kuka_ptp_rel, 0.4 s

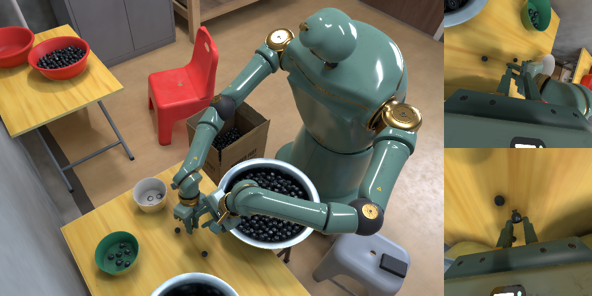R joints 98 -1 -71 37 -133 79 85, 769 -7 531, 16 27 -95, -94 -25 -23, 22. L joints 109 27 -80 81 -121 66 -137, 764 53 676, 39 -46 -80, 2 -87 50, 26. Torso joints 15. Camera 1017 454 1580, -40 -50 -77, -79 61 2

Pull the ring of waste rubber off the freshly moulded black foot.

R: PTP_REL {A1 1.53, A2 10.20, A3 -3.14, A4 19.72, A5 -1.63, A6 -1.33, A7 -9.01}
R: GRIP(13.9)
L: PTP_REL {A1 -1.57, A2 -2.49, A3 1.22, A4 -4.66, A5 3.21, A6 -1.89, A7 -3.94}
